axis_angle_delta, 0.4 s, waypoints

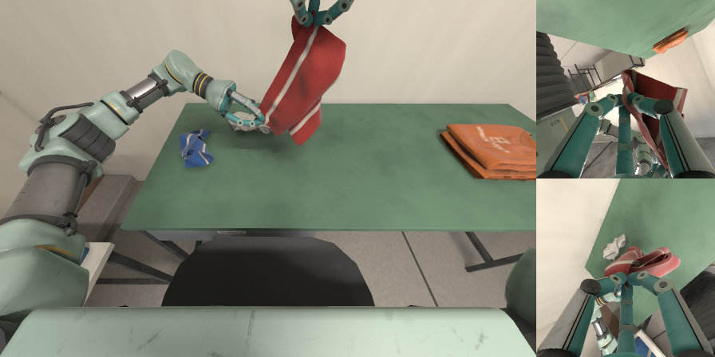R 506 -76 1297, 57 3 -82, -82 0 -57, 3, tips 0 -7 148, 8 7 145, -9 7 146. L 541 26 1072, -29 -88 -38, 95 -29 -7, 0, tips 0 11 148, 5 -4 148, -5 -5 148. Base. Head 0 52. Camera 102 1 1363, 61 0 -79, 0 -100 0

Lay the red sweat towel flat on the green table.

right position: 0.2 -2.4 -1.1; rotation: 0.96 0.15 0.25 9.3; gripper: 4.4; thumb: 0.0 3.5 -2.7; index: -3.5 -2.2 -3.5; middle: 3.6 -2.3 -3.7
left position: -0.8 3.8 3.5; rotation: 0.51 -0.51 0.69 15.3; gripper: 5.4; thumb: 0.0 -3.6 -2.7; index: -4.1 2.5 -4.5; middle: 3.9 2.4 -4.3
base: 0.0 0.0 0.0
head: -0.2 0.0
